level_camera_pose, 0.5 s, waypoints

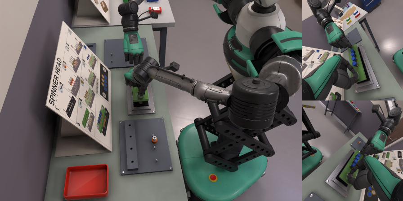R -44 723 859, -1 100 0, 23 0 -97, 1, tips 16 36 123, 16 59 125, 7 45 65, -10 42 58, -21 41 52. L -28 724 705, -2 100 -1, 31 -1 -95, 1, tips 15 -36 123, 17 -59 124, 6 -44 65, -10 -42 58, -22 -41 53. Base. Camera 808, 1 74 67, 100 -2 0
R489681465499600500523500403001t500500500i500500500m500500500r500500500l500500500 L493681426498600499531499405001t500500500i500500500m500500500r500500500l500500500 B500500500

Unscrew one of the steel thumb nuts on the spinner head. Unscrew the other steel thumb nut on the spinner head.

R489683465500600500596500472000t501517494i503481492m500500498r499501499l500501499 L492683426499600499584500446000t502482494i502514495m500499497r500500499l500499499 B500500501
